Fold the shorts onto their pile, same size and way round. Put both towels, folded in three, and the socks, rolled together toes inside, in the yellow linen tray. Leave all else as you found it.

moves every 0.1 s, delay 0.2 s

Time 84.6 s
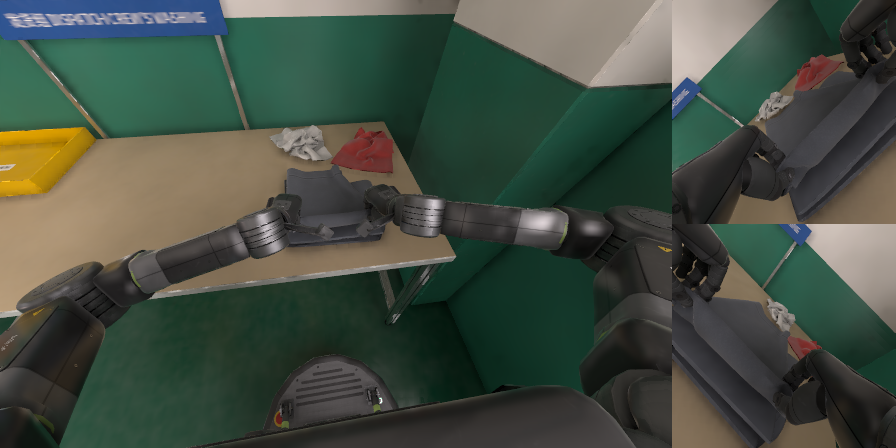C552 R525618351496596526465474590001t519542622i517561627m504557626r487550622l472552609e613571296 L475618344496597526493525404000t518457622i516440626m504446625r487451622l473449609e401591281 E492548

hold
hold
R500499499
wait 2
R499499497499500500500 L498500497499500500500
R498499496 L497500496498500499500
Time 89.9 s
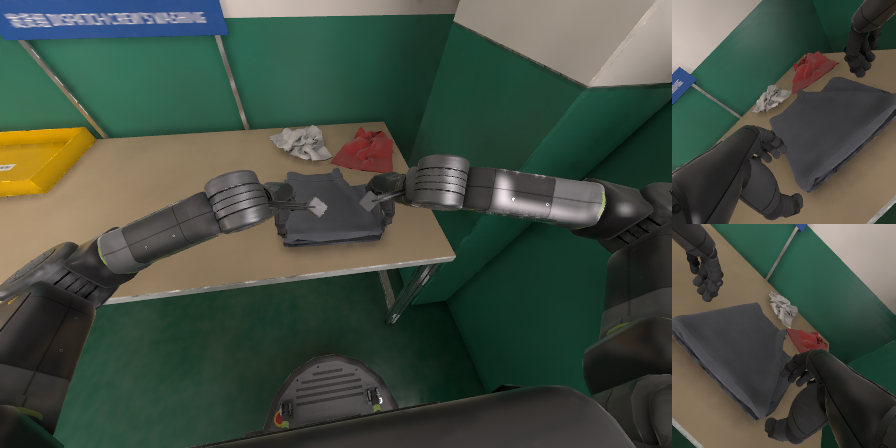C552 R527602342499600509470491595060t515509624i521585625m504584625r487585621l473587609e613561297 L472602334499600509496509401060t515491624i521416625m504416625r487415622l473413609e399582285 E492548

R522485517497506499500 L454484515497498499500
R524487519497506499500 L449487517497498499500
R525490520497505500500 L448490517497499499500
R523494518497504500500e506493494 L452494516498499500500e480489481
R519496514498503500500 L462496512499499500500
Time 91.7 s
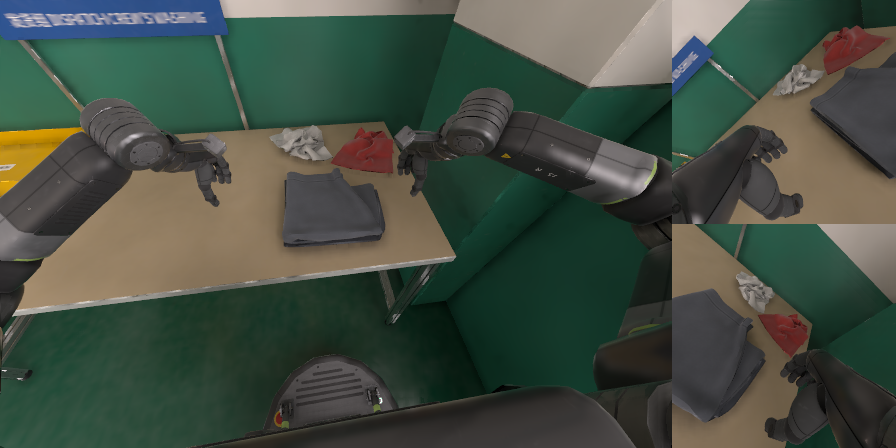C552 R546592356499600500486500599060t515509624i521585625m504584625r487585621l473587609e618555293 L434592347500600500500500400060t515491624i521416625m504416625r487415622l473413609e381573271 E492548

R472501488490505519500e498499502
R468499486488506522500e498501502
R464496484485508526500e498503502
R461492483482510528500e499503502
R459487482478512531500e497503503
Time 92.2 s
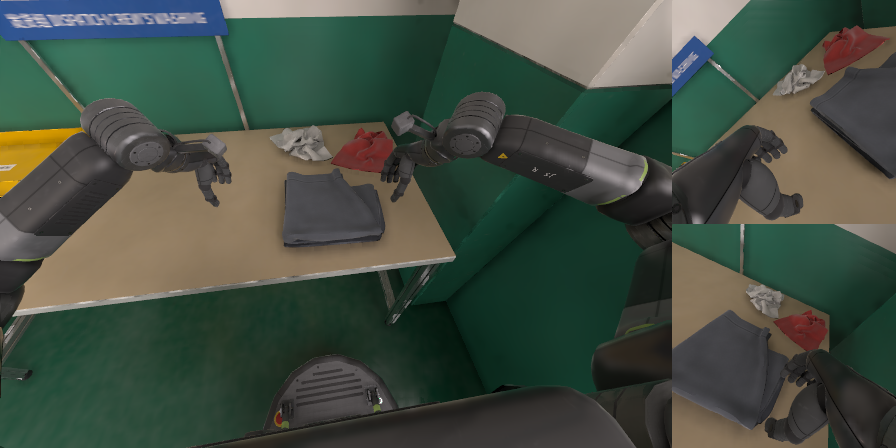C552 R532593351470594486491512599060t515509624i521585625m504584625r487585621l473587609e617556294 L434593348500600500500500400060t515491624i521416625m504416625r487415622l473413609e381573271 E492548

R457482482474514534500e497504503
R458475484469516536500e497505503
R461470487465518537500e495506504
R464464493460520537500e496506504
R470461499456521537500e496505504
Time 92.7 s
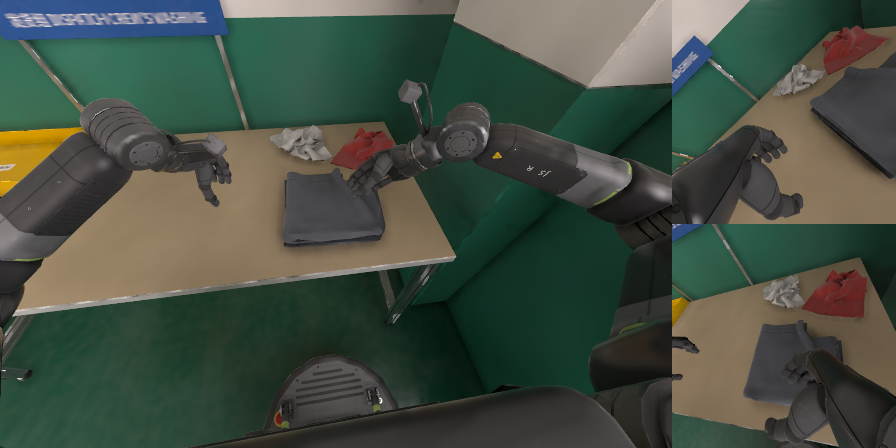C552 R512586343427560469497543590060t515509624i521585625m504584625r487585621l473587609e616558295 L434593347500600500500500400060t515491624i521416625m504416625r487415622l473413609e381573271 E492548

R476459506451521538500e495506504
R483461514448521538500e495507504
R490464522445521537500e495507504
R496470529442521536500e494507505
R502476534441519536500e494506505 L500498500
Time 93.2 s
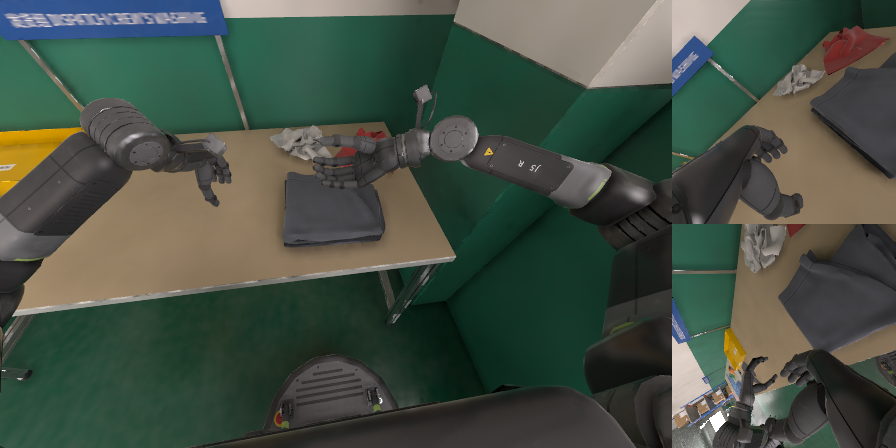C552 R494562344404473492472590533060t515509624i521585625m504584625r487585621l473587609e614561297 L434592347500600500500500400060t515491624i521416625m504416625r487415622l473413609e381573271 E492548

R506484537440518536500
R510488539440518538500
R512488538443519540500
R514490533448520539500
R515491525453519537500
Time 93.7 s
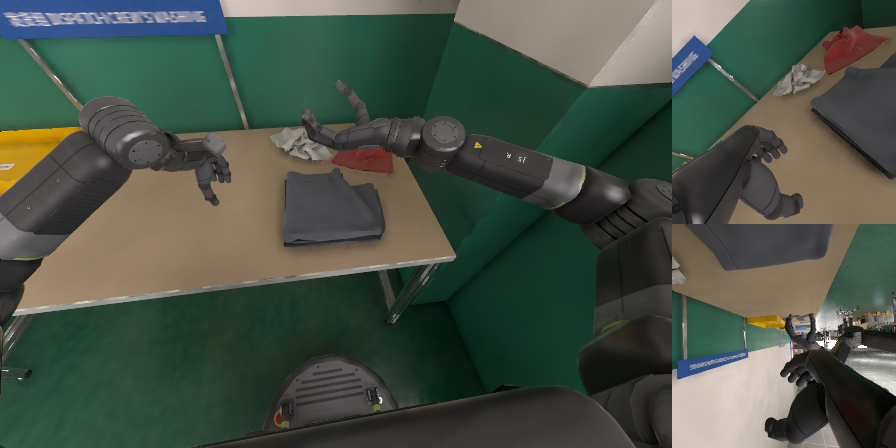C552 R497550365444454568420550468060t515509624i521585625m504584625r487585621l473587609e610563300 L434592348500600500500500400060t515491624i521416625m504416625r487415622l473413609e381573271 E492548

R516496518457518535500
R515502513460518533500
R514509507461517531500
R513515502462516528500
R512521497462516525500
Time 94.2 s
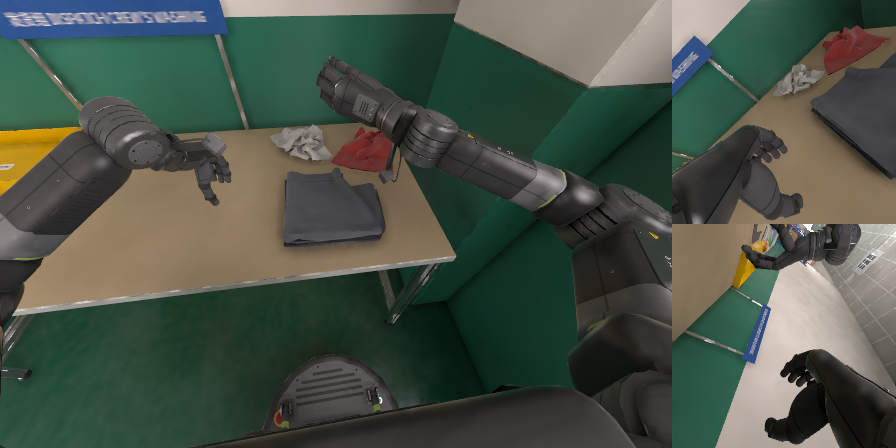C552 R506550380489508599406468492060t515509624i521585625m504584625r487585621l473587609e605569304 L434592348500600500500500400060t515491624i521416625m504416625r487415622l473413609e381573271 E492548

R511528494462516522500
R509536492461515518500
R509541491462514514500
R507541490465512509500
R506539490468510505500e493498505
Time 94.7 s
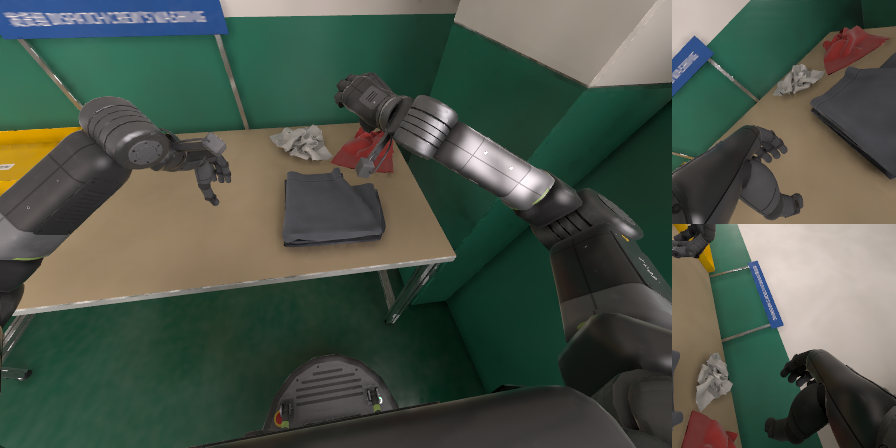C552 R512566378498568574431445548060t515509624i521585625m504584625r487585621l473587609e600573306 L434592348500600500500500400060t515491624i521416625m504416625r487415622l473413609e381573271 E492548

R505534490471508502500e494494505
R505528489475507501500e494493505
R504523489478506501500e495496504
R504520489482505500500e496497503
R504514491485504500500e497497503
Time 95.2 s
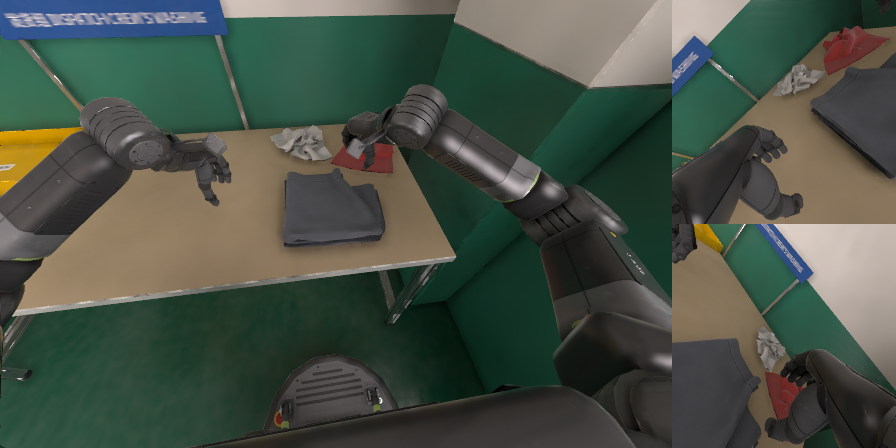C552 R515586372499596528447476581060t515509624i521585625m504584625r487585621l473587609e597572308 L434592348500600500500500400060t515491624i521416625m504416625r487415622l473413609e381573271 E492548

R503510492488503500500e498497502
R502507493491502500500
R501503495494501500500
R501501497
hold
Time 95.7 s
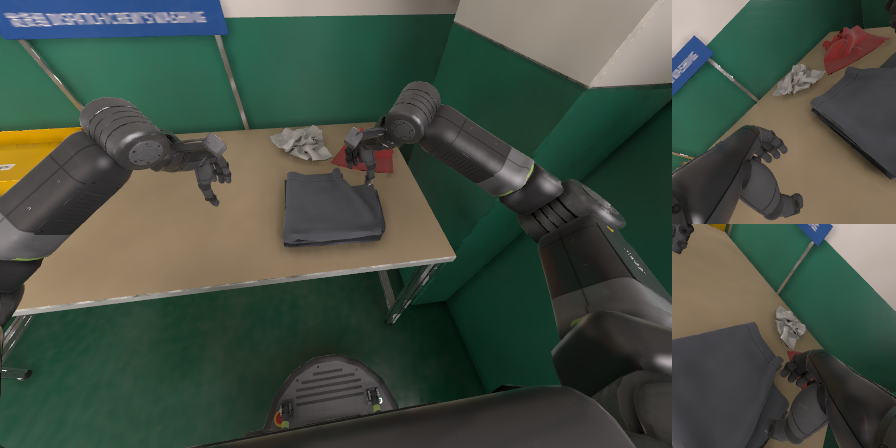C552 R517594367500600504453497588060t515509624i521585625m504584625r487585621l473587609e595571309 L434592348500600500500500400060t515491624i521416625m504416625r487415622l473413609e381573271 E492548

hold
hold
hold
R501500500
hold
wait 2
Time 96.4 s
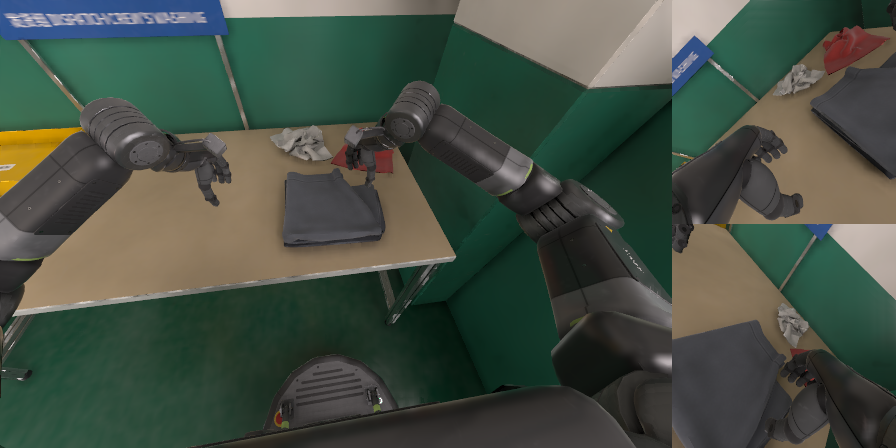C552 R517595366500600500453500588060t515509624i521585625m504584625r487585621l473587609e595571309 L434592348500600500500500400060t515491624i521416625m504416625r487415622l473413609e381573271 E492548

hold
B506501494
B517502484
B530502472
B541503463
B550503455
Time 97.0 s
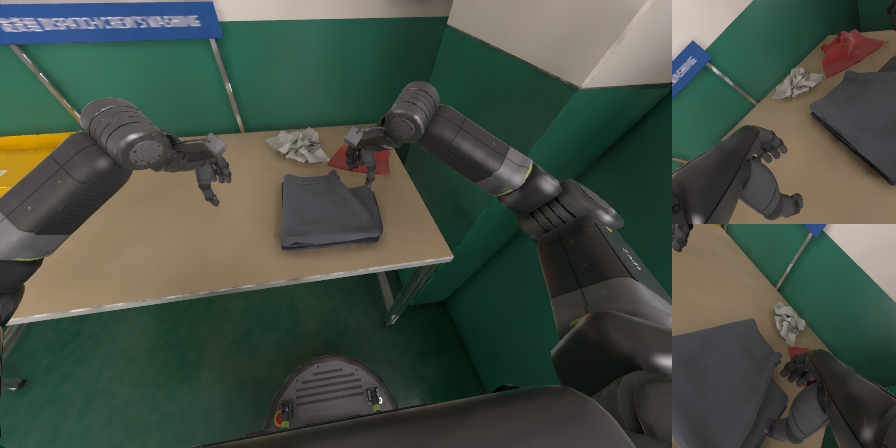C551 R517594367500600501453499588060t515509624i521585625m504584625r487585621l473587609e594571311 L434592348500600501501501400060t515491624i521416625m504416625r487415622l473413609e381573271 E492548

B555504450
B558504447
R502498498 B559504446
B555503450
B549503456
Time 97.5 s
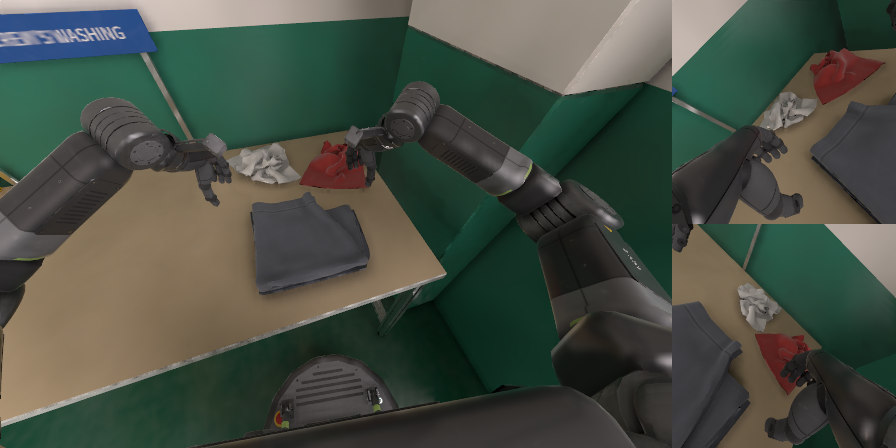C552 R517595366500600500453500588060t515509624i521585625m504584625r487585621l473587609e595571308 L434593348500600500500500400060t515491624i521416625m504416625r487415622l473413609e382573266 E492548

B540503463
B529502473
B517501484
hold
L501498497
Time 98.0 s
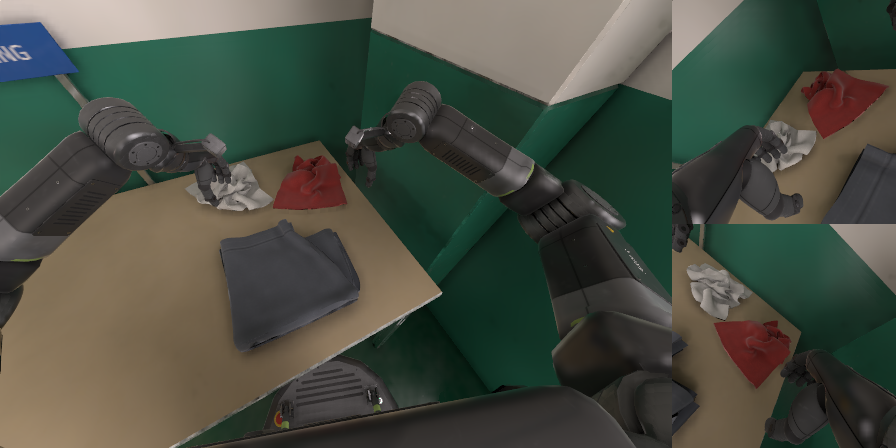C552 R517595365500600500453500588060t515509624i521585625m504584625r487585621l473587609e596571307 L434593347500600499500499400060t515491624i521416625m504416625r487415622l473413609e382572270 E492548

hold
hold
hold
hold
hold
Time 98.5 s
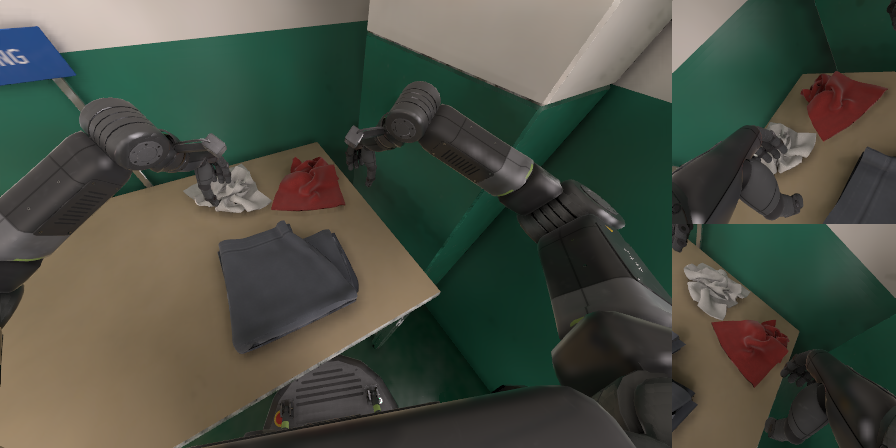C552 R517595366500600500453500588060t515509624i521585625m504584625r487585621l473587609e595571310 L434592348500600500501500400060t515491624i521416625m504416625r487415622l473413609e381573272 E492548

hold
hold
hold
R495500505t500503500i500497500m500498500r500498500l500497500 L506501507500502500500t500497500i500503500m500502500r500502500l500502500
R488502512t500506500i500495500m500495500r500495500l500495500 L512504516500504500500t500494500i500505500m500505500r500505500l500505500
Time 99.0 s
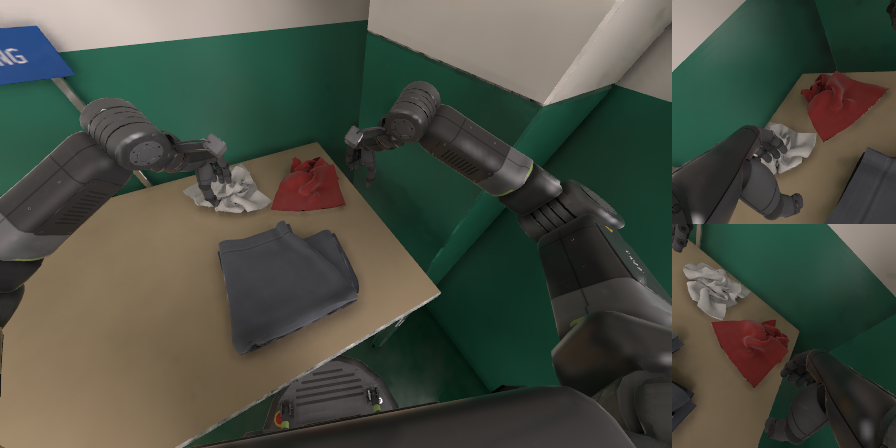C552 R517595366500600500453500588060t515509624i521585625m504584625r487585621l473587609e595571309 L434592347500600500500500400060t515491624i521416625m504416625r487415622l473413609e381573271 E492548

R481506520i500495500r500495500l500495500 L518509525500507500500i500505500m500505500r500505500
R477510524t500503500i500498500m500499500r500496500 L521512530500509500500i500502500m500501500r500504500l500504500
R477513524t501513499i499493500m500497500 L523515532501510500500t501487498i500507499m500503499
R479515522501499500500t500502500i500499500m500499500 L522517531501510500500t500497500i500502500m500501500
R483517519t500511499i500493500m500495500 L520521528501510500500t500489499i500506500m500505500
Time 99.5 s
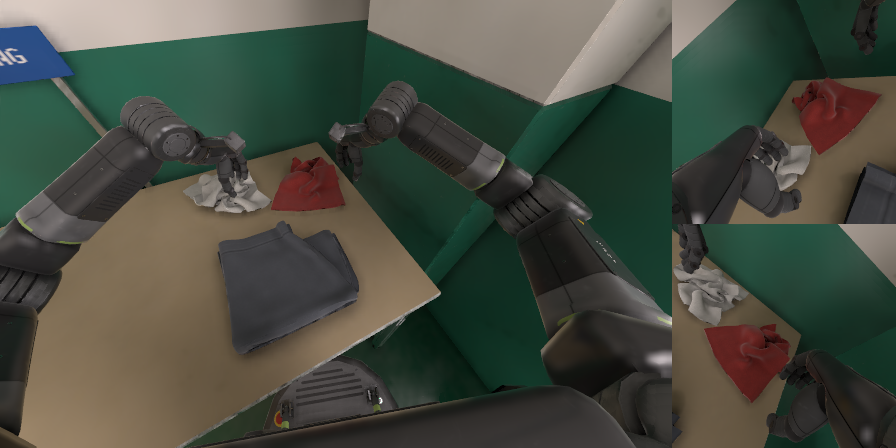C552 R509598375500600499453501588050t515514624i521580625m504580625r487579621l473581609e587572313 L441597358500600499490499401050t515485624i521421625m504420625r487421622l473419609e388574278 E492548

R485519516t499495500i500502500m500499500 L518522526501510500500t499506501i500497501m500500501
R489521512 L516524523501509500500
R493524509t500493501m500502500 L515525521501508500500m500498500
R495527507 L513529519
R497530506 L511531518
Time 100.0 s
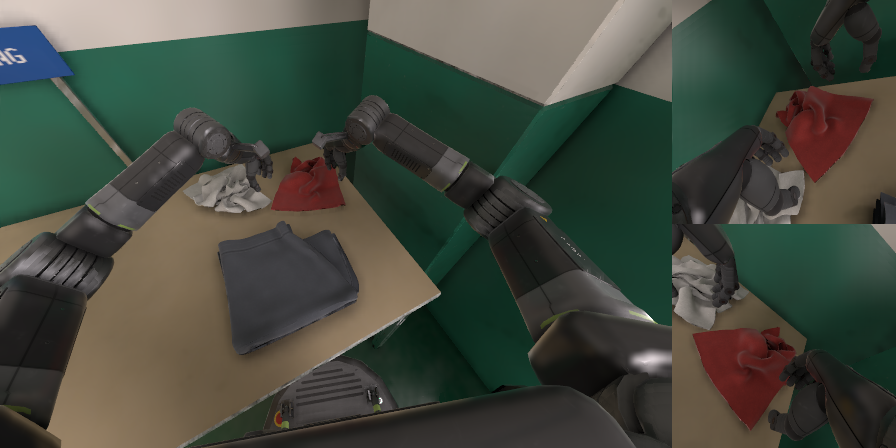C552 R501608383500600500452500588045t515518624i521577625m504577625r487579621l473581609e576575316 L451608372500600499473499404046t515483624i521422626m504422626r487421622l473419609e399578286 E492548

R498531504 L509532515
R499529502e496510497 L507529512
R499523501 L504523507
R500517500 L503516504
R500509498500499500500 L501508501
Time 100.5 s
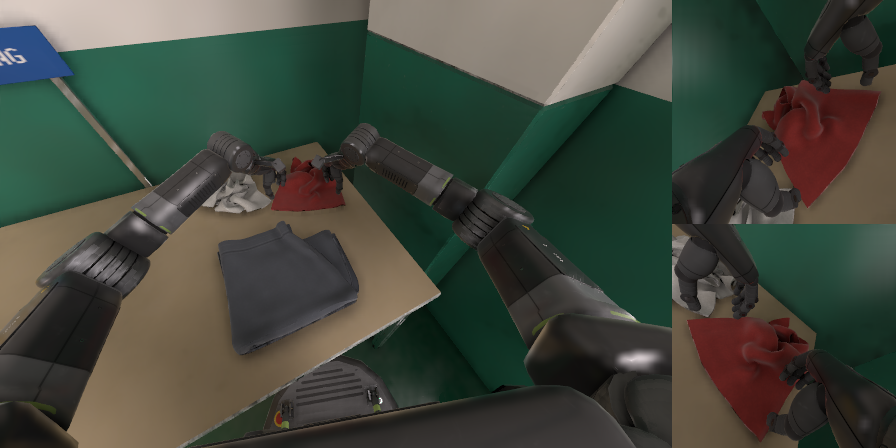C552 R500624386500600500452500588048t515515625i521578625m504579625r487579621l473581609e572581314 L456624381500600500470500405048t515484624i521422626m504421625r487421622l473419609e408583290 E492548

L501502500
R500498499
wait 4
R500501499 L500500498
R500503498 L501503498
R501505498 L501505498
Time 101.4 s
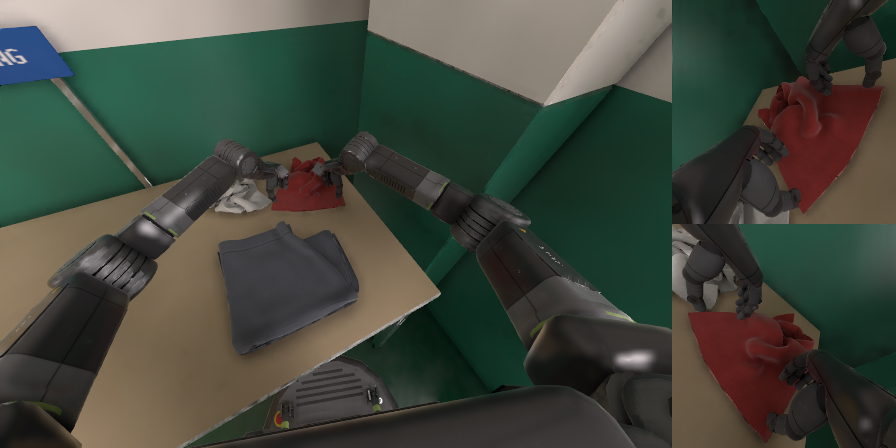C552 R500628386500600500452500588048t515515625i521578625m504579625r487579621l473581609e572583314 L456628382500600500471500404048t515484624i521422626m504421625r487421622l473419609e410585290 E492548

R501504498 L501505498
R501504498500501500500 L500504498500501500500
R500504498 L500504499
R500505498 L500504499
R500505499 L501504499
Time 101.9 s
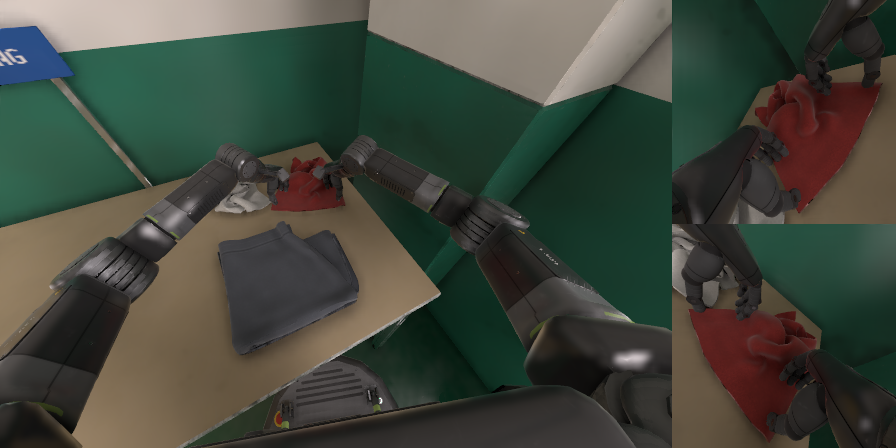C552 R500630386500600500452500588048t515515625i521578625m504579625r487579621l473581609e572584313 L456630381500600500470500405048t515484624i521422626m504421625r487421622l473419609e410587290 E492548

R500504499 L500504499
R500504499 L500504499
R500504499 L500504499
R500504499 L501504499
R500504499 L500505499e500499501
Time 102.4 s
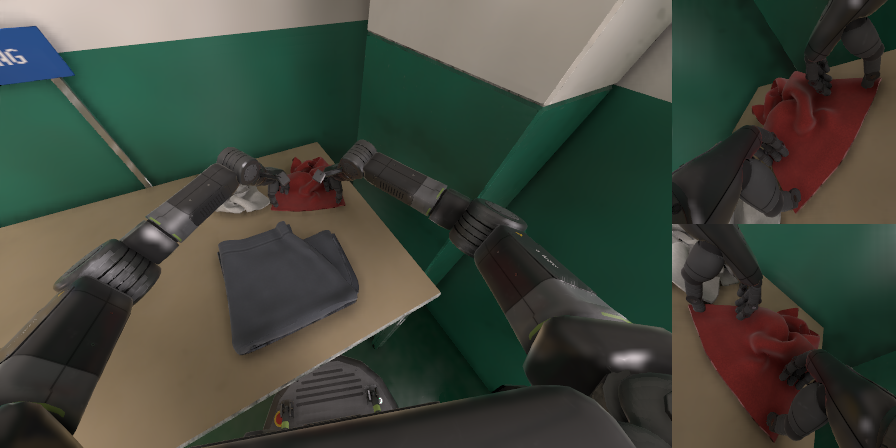C552 R500633386500600500452500588048t515515625i521578625m504579625r487579621l473581609e572585313 L456633381500600500470500405048t515484624i521422626m504421625r487421622l473419609e411588290 E492548

R501505498 L500505499
R500499499 L500499499t501500500
hold
hold
hold
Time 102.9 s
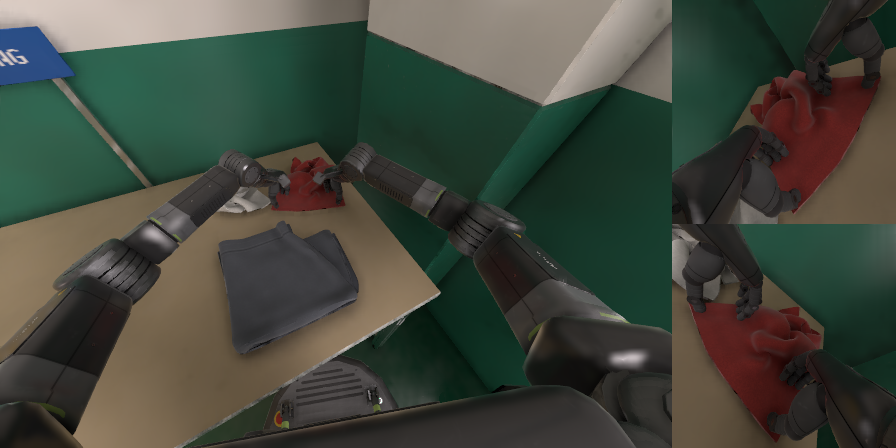C552 R500634386500600500452500588048t515516625i521578625m504579625r487579621l473581609e571586313 L456634382500600501470501405048t514485624i521422626m504421625r487421622l473419609e410587290 E492548

Rt500500499 Li500500499
hold
Rm500500501
R501500499 L500500499
R501501499 L500501499
R501502499i501500500m501500500 L500502499i500500501m499500500
hold
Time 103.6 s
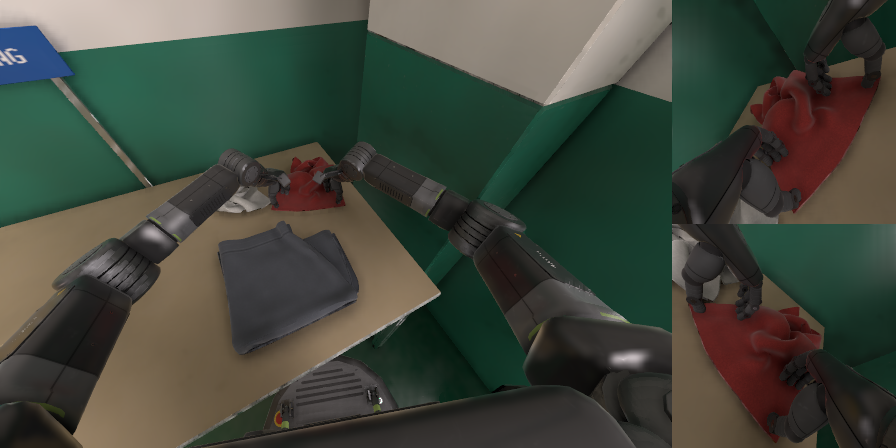C552 R500634386500600500452500588048t515515624i521578625m504578626r487579621l473581609e571586313 L456634382500600500470500405048t515485624i521422625m504421625r487421622l473419609e410587290 E492548

Rt500500501 L500502499t501501500
R500502499
hold
Rm499500500 Li501499500
hold
Ri499501500 Lm501500501
hold
Rt500505500i500496500m500496500r500496500l500495500 Lt500496500i500504500m500504500r500504500l500504500
R501503499m500495500r500495500 L500503498t500495500i500505500m500505500r500505500
Ri500495500r500495500l500495500 Lm500505500r500505500l500504500
Rt500505500i500495500m500495500r500495500l500495500 Lt500496500i500505500m500505500r500505500l500504500
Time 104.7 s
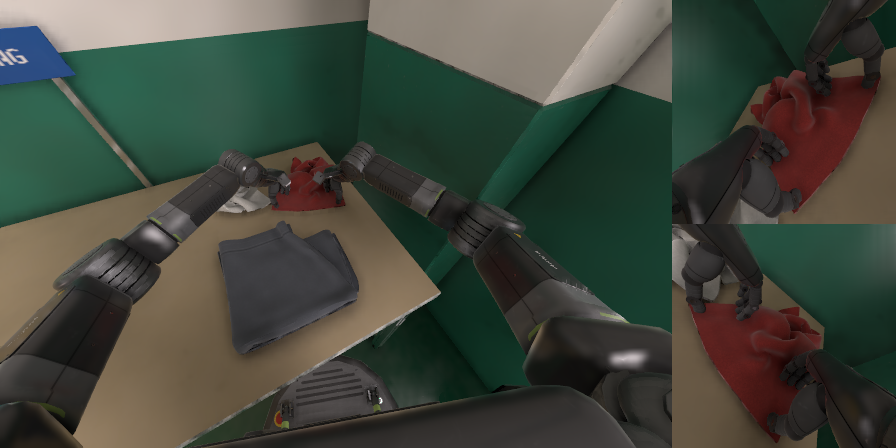C552 R500634386500600500452500588047t515516625i521578625m504578625r487578622l473580609e571586313 L456634382500600501470501405047t515485624i521422625m504422625r487422622l473420609e411587290 E492548

Rt500505500m500496500r500495500l500495500 Lt500496500i500505500m500505500r500505500l500504500
Ri500496500m500496500r500495500l500495500 Lt500496500i500505500m500505500r500505500l500504500
Rt500506499i500495500m500496500r500495500l500495500 Lt500496500i500505500m500505500r500505500l500505500
Rm500496500r500495500l500495500 Lt500496500i500505500m500505500r500505500l500505500
Rt500506500i500495500m500496501r500495500l500495500 Lt500496500i500505500m500505500r500505500l500505500
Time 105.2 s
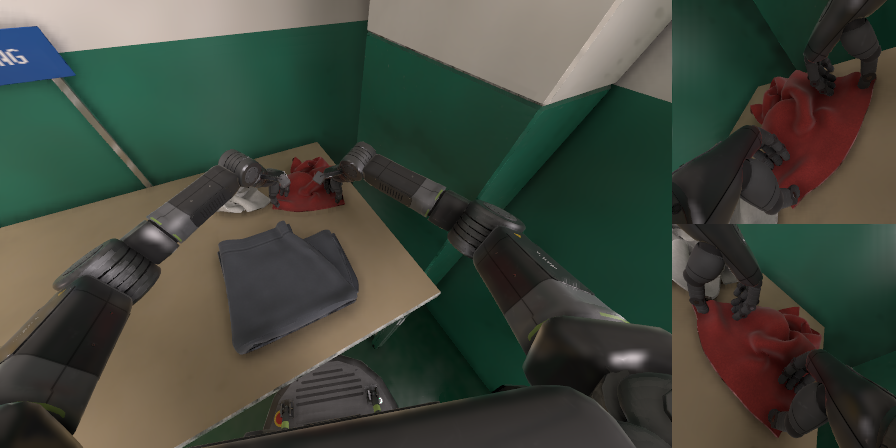C552 R500634386500600500452500588036t515520625i521571625m504571625r487570622l472571609e571586313 L456634382500600501470501405035t515480624i521430625m504430625r488430622l472427609e410587290 E492548

Ri500495500m500496500r500495500l500495500 Lt500495500i500505500m500504500r500505500l500505500
Rt500504500i500495500m500496500r500495500l500495500 Lt500495500i500505500m500504500r500505500l500505500
Rt500505500i500495500m500495500r500495500l500495500 Lt500495500i500505500m500504500r500505500l500506500
Rt500506500i500495500m500496500r500495500l500495500 Lt500495500i500505500m500504500r500505500l500506500
Ri500495500m500496500r500495500l500495500 Lt500495500i500506500m500504500r500505500l500506500
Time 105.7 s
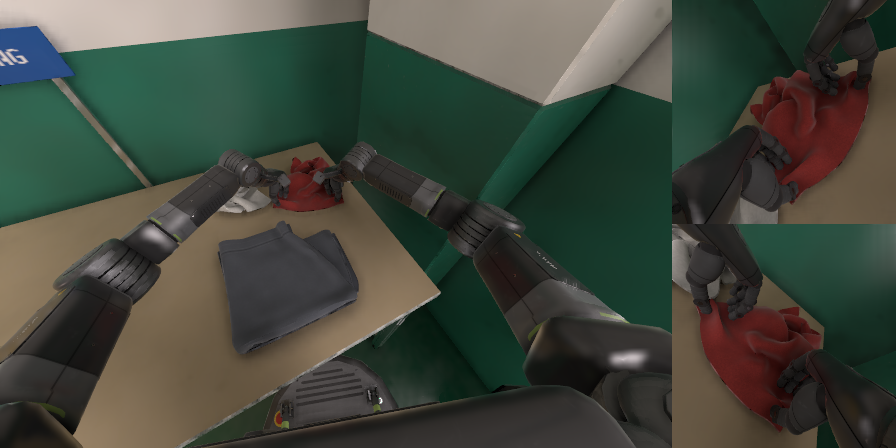C552 R500634386500600500452500588024t515526625i521565625m504565625r487562622l472564609e571586313 L456634382500600501470501405023t515475624i521437626m504436625r488438622l472435609e410587290 E492548

Rt501506500i500495500m500495500r500495500l500495500 Lt500494500i500506500m500504500r500505500l500506500
Rt501506500i500494500r500495500l500495500 Lt500494500i500506500m500504501r500505500l500506500
Rt501507500i500494500m500495500r500495500l500495500 Lt500494499i500506499m500505500r500505500l501506500
Rt500503500i500494500m500494500r500495500l500495500 Lt500492499i500507499m500505500r500505500l501506500
R501503499t500503499i500493499r500495500l501495500 Lt500497499i500507499m500506499r500506500l500505500
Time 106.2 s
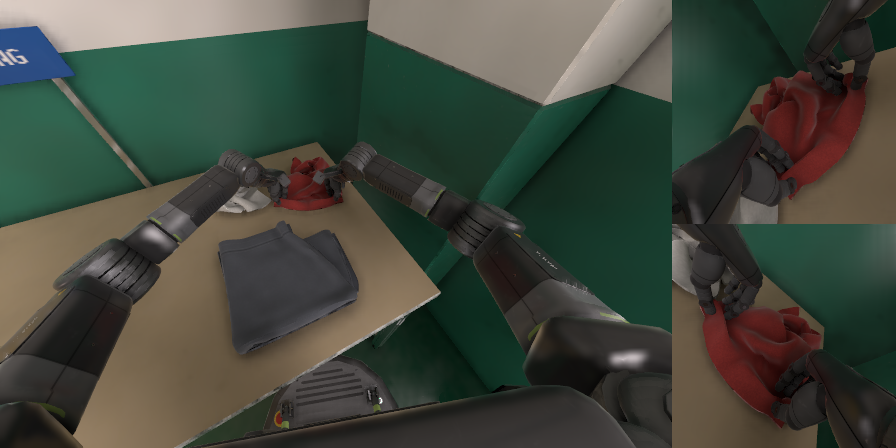C552 R500634386500600500452500588013t515531625i521558626m504559626r487555622l472556609e571586313 L456634382500600501470501405011t515469625i521444626m504442625r487445622l472444610e410587290 E492548

Ri500492499m500498499r500495500 Lm500506500
R501503498t501509498i500496499m500496498r500497500 Li499505498m500506499
Rt502521494i499492497m501494497 Lm500506500
Rt504533488i498487494m501490496 Lt500493499m500501499
Rt504538483i498483492m501488495 L499503498t502480494i499510496m500504497
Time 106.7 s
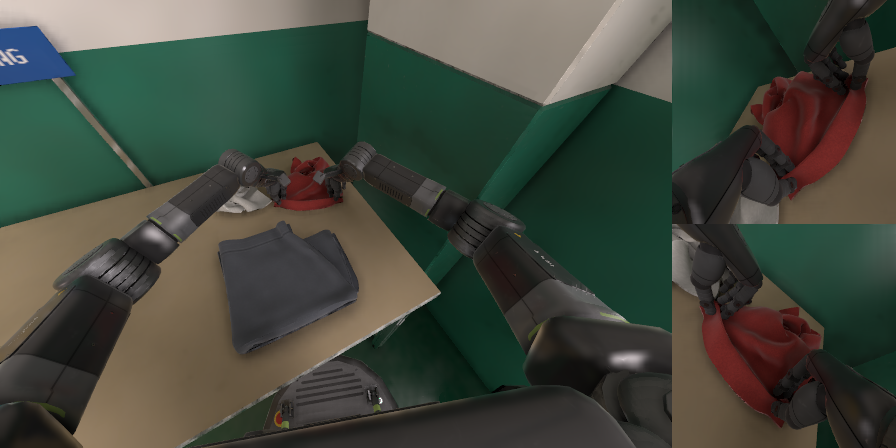C552 R500634386500600500452500588008t515531625i522550626m503557626r487548622l473550609e571586313 L456634382500600501470501405006t515470625i521450626m504448626r487453622l472451610e411587290 E492548

R500503499 Lt503469488i498516493m501506495
Rt505536483i499481491m500492496 Lt504465484i498519491m501509495
Lm501508496
hold
Li497519491
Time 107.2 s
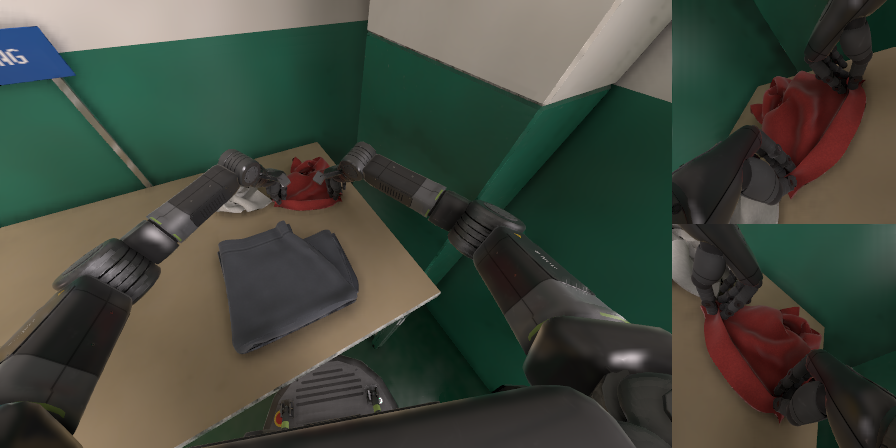C552 R500634386500600500452500588001t514536625i520552626m504552624r487547622l473549609e571586313 L456634382500600500470500405002t516467625i523450625m504450624r487453622l472451610e410587290 E492548

Lm500508496
Rm502493497 Lt504466485
hold
Lm501508496
Lt504465484i497520490
Lm502509496
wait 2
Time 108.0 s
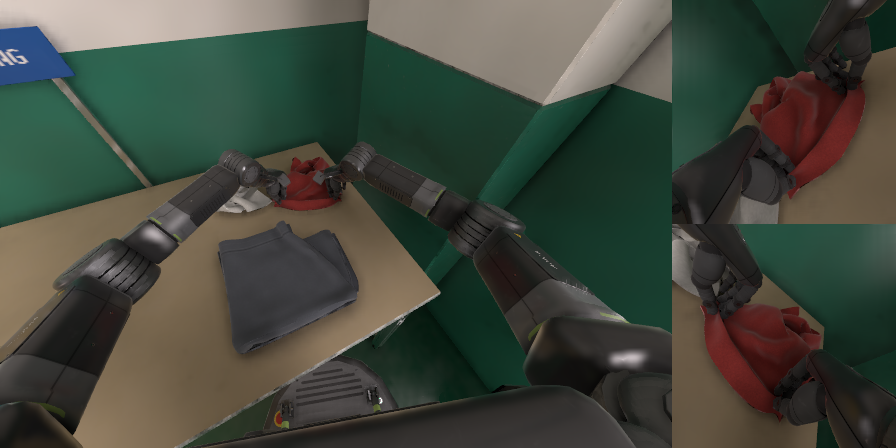C552 R500634386500600500452500588000t515536625i520553626m505551624r487547622l473549609e571586313 L456634382500600500470500405001t515467625i522450625m503450624r487453622l472451610e410587290 E492548

hold
hold
R500503499 L500503499
hold
Li497519491
hold
hold
Li498520490
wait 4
R500494500 L499495501
R499485502 L499486502
R498472505 L498472505500499499500
R498461505 L498461505
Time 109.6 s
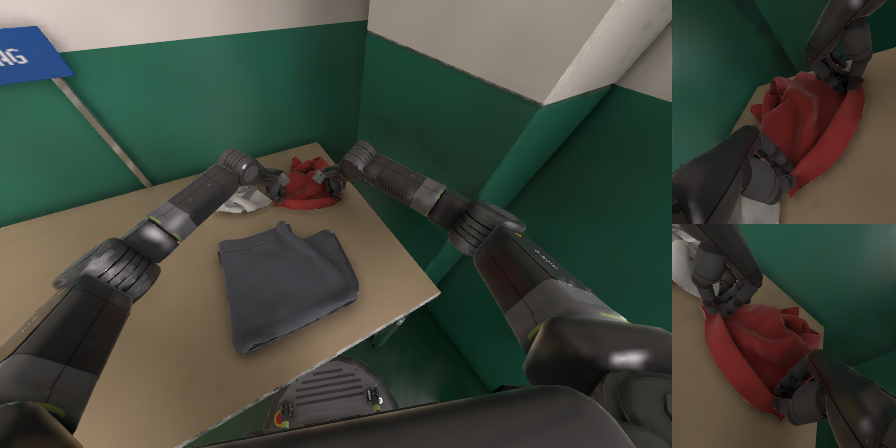C552 R500633386500600500452500588000t515537625i520553626m505551625r487547622l473549609e571586313 L456633382500600500470500405001t515467625i520451625m505450625r487453622l472451610e411587290 E492548

R499457504 L498457504500500500500
R499458503501499500500 L500458503
R499458503503499500500 L500457503502500500500
R500458502505500500500e503481505 L500458502505500500500
R501458502507500501500e505481504 L499458501507500501500
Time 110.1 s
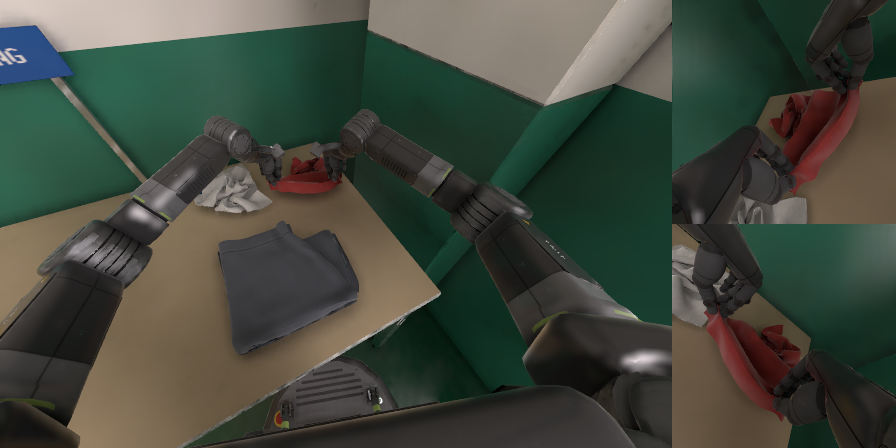C552 R499616388500600500452500588000t515537625i520553626m505551625r487547622l473549609e570578316 L456616384500600500470500405001t515467625i520451625m505450625r487453622l472451610e410579293 E492548

R500458501507500501500 L500458501507500501500
R500458501507500501500m500492496 L501457501507500501500
R501458501507500500500 L500459501507500501500e495484502
R501458501507500501500 L500459501508500501500e495483502
R500458500508500501500 L500458500508500500500
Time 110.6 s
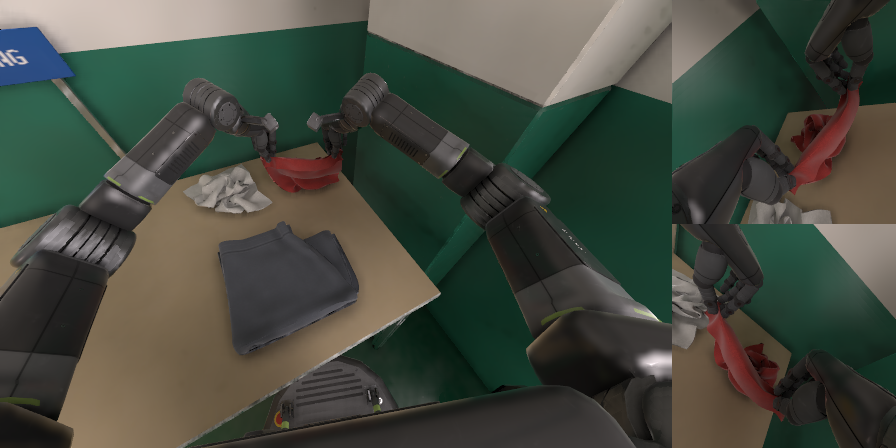C552 R499593390499599512452488587000t515537625i520553626m504551625r487547622l473549609e573570318 L455593386499599512470511405001t515467625i520451625m505450625r487453622l472451610e408572294 E492548

R500458499508500501500 L501458499507500500500
R500458499508500500500 L501458499507500501500
R500458499507500500500 L501458499507500501500
R500458499507500501500 L501458499508500501500
R500459498507500501500e500481501 L500459498508500501500
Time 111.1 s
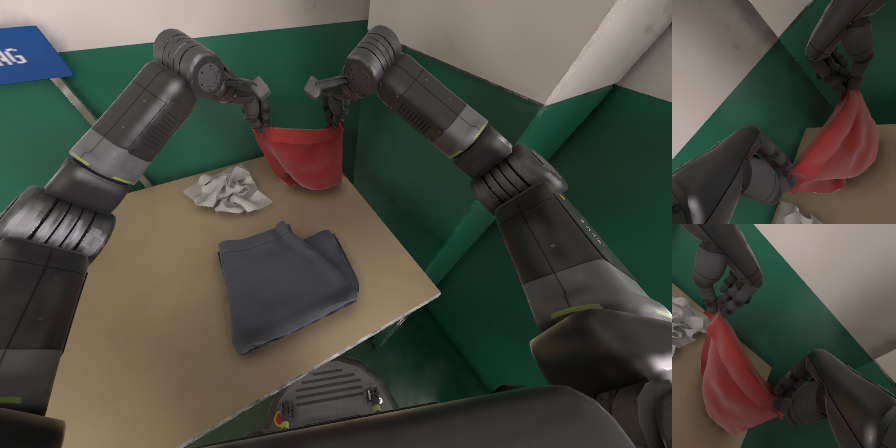C552 R499572391498597526452476585000t514537625i520553626m504552625r487547622l473549609e574562319 L455572387498597525470523407001t515466625i520450625m505450625r487453622l472451610e406564295 E492548

R500459498507500501500 L500459498507500501500
R500458497507500500500 L500458498507500500500
R500459497507500500500 L500458498507500500500
R500459498507500501500 L499459497507500501500
R499459498507500501500 L499458497507500501500e501479500
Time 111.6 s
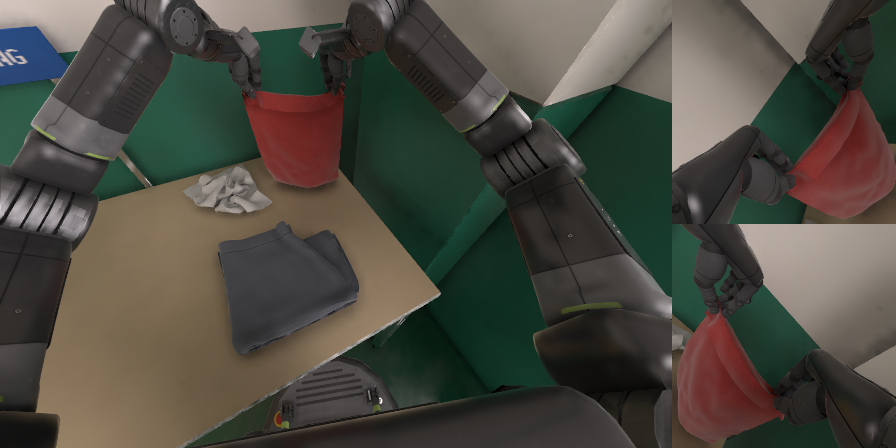C552 R499551391497593537452466581000t514537624i520553626m504552625r487547622l473549609e573553320 L455551387497593537470534411001t515466624i520450626m505450625r487453622l472451610e406556296 E492548

R499458497507500501500 L499458497507500501500
R499458497507500501500 L499459497507500500500
R499463497506500501500 L499463497506500500500
R499467497506500500500 L499467498505500501500
R500475498504500500500 L499475498504500501500
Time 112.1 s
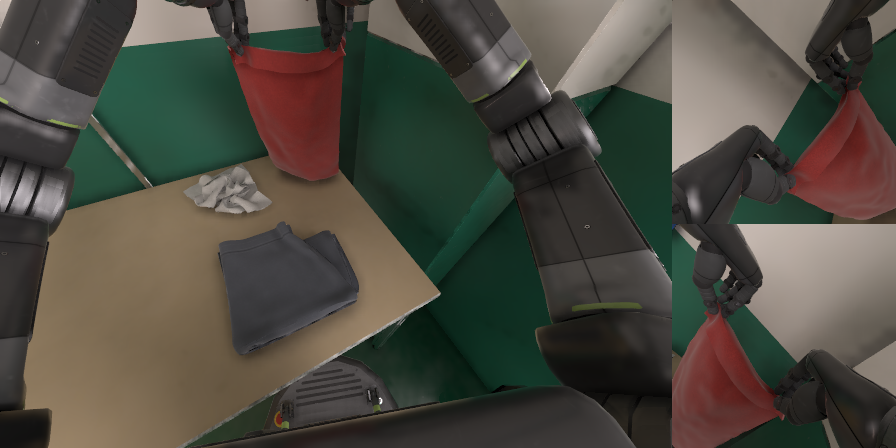C552 R498531391495588548453456576000t514538624i520553626m504552625r487547622l473549609e571544320 L455531387496588548469544416001t515466624i520450626m505450626r487453622l472451610e407546296 E492548

R500481498503500500500 L500482498504500500500
R500490498 L500490498i498521490
hold
R500499499
hold
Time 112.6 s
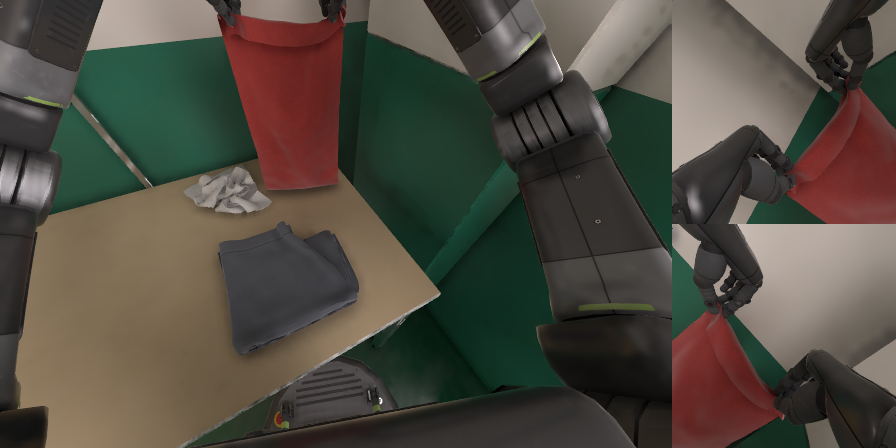C552 R498521391495585552453452574000t514538624i520554626m504552625r487547622l473549609e569538319 L454521387496585553469549418001t515466624i521450626m505450626r487453622l472451610e408541296 E492548

Lm500510495
hold
hold
Lt504465484
hold
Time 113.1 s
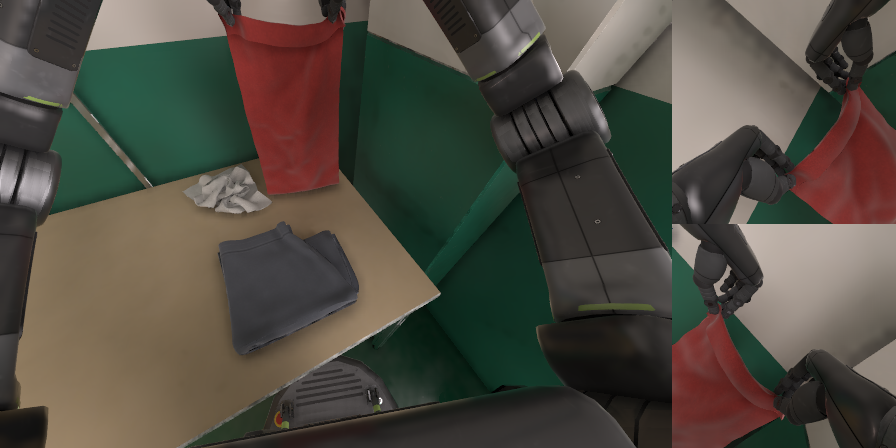C552 R498521391495585552453452574000t514538624i520554626m504552625r487547622l473549609e568538319 L454521387496585553469549418001t516466624i522450626m503450626r487453622l472451610e408541296 E492548

hold
hold
Lm502510495
hold
hold
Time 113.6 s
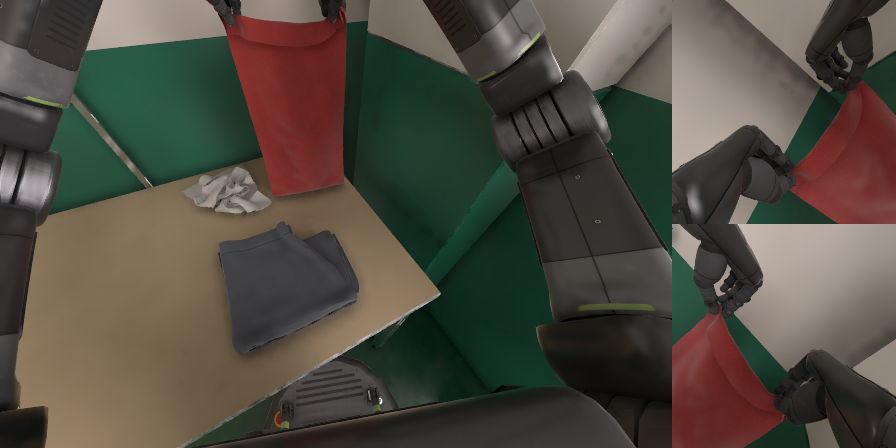C552 R498521391495585552453452574000t514538624i520554626m504552625r487547622l473549609e569538319 L454521387496585553469549418001t516466625i522450626m503450626r487453622l472451610e408541296 E492548

hold
hold
hold
R500494498501500500500 L501494498
R500486497e494496500 L501486497e508494502
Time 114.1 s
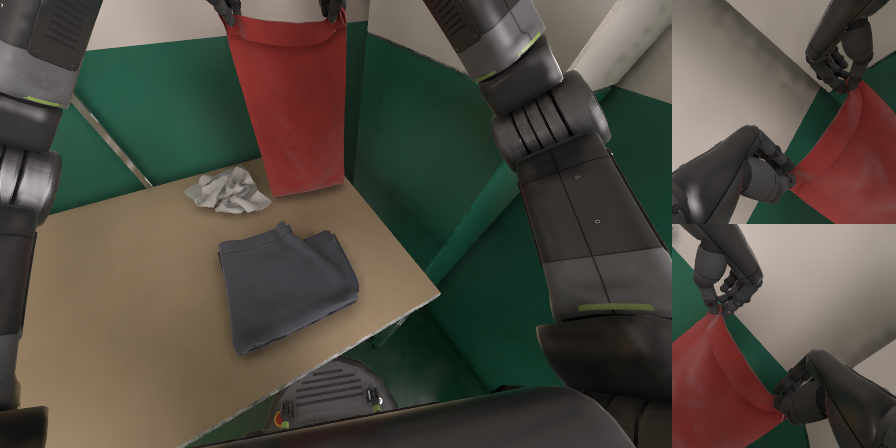C552 R498521391495585552453452574000t514538624i520554626m504552625r487547622l473549609e569538319 L454521387496585553469549418001t516466625i522450626m504450626r487453622l472451610e408541296 E492548

R501477497e489492499 L501477497e512490502
R501472497e487487498 L500471497e514484502
R501473498e487485498 L500473498e513482501
R500475499e489484498 L500475499e511482500
R499478500e491484498 L501478500e508482499
